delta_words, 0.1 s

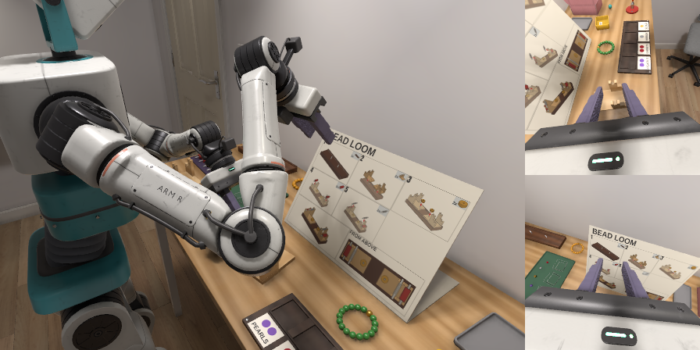R 122 271 697, 52 71 48, 68 0 -73, 46. L -17 472 618, 50 72 -49, -70 0 -71, 46. Camera 586, -1 47 88, 100 2 0

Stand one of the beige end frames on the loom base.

R right 0 L right 8 down 11 near 9 tipleft 1
